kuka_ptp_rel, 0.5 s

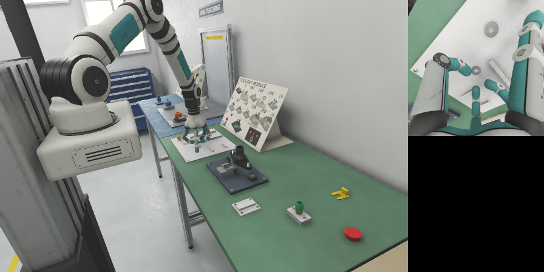R joints -46 56 95 0 30 49, 440 400 25, 0 0 -100, 100 -4 0, 34, tips 0 -26 132, 109 -35 133, 14 20 132, -15 20 132, -112 -36 129. Torso joints 831. Base. Camera 161 -628 515, 27 88 -40, 94 -33 -11

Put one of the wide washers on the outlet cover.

PTP_REL {A1 0.03, A2 3.23, A3 -1.70, A4 0.00, A5 -1.54, A6 -0.03}
GRIP(28.4)
SET_thumb({thumb_x 0.0, thumb_y 2.3, thumb_z -0.8})
SET_index({index_x -0.4, index_y 0.2, index_z 0.9})
SET_middle({middle_x -0.8, middle_y -1.1, middle_z -0.8})
SET_ring({ring_x 1.3, ring_y -1.8, ring_z -0.9})
SET_little({little_x 1.4, little_y 0.2, little_z 1.5})
